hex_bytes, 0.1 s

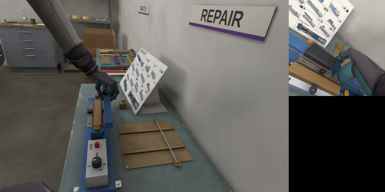R -136 364 674, 0 100 0, 97 0 23, 22, tips 15 29 124, 23 66 126, 6 66 125, -10 43 56, -22 42 51. Base. Camera 511, 4 45 89, 100 -8 0

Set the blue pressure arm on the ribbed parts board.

72687D82C80380A7F3EB5800800800800800800800800800800800800800800800800800800
